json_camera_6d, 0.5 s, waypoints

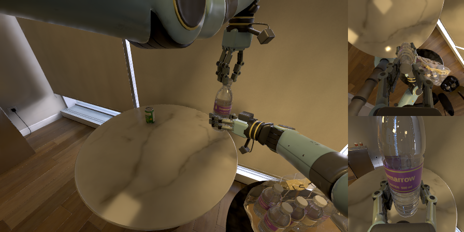R 170 0 569, -58 -29 76, 81 -32 50, 52. L 181 -122 470, 0 84 55, 94 -18 28, 30. Head 25 33. Camera 1351, 0 -84 -55
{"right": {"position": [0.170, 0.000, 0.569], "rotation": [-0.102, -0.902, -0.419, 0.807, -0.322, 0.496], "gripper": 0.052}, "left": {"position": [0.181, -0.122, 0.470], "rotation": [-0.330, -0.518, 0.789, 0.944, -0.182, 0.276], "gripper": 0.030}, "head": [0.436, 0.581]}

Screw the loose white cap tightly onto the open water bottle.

{"right": {"position": [0.170, -0.001, 0.568], "rotation": [-0.101, -0.900, -0.423, 0.806, -0.323, 0.496], "gripper": 0.046}, "left": {"position": [0.181, -0.121, 0.469], "rotation": [0.697, -0.386, 0.604, 0.717, 0.376, -0.587], "gripper": 0.020}, "head": [0.437, 0.582]}
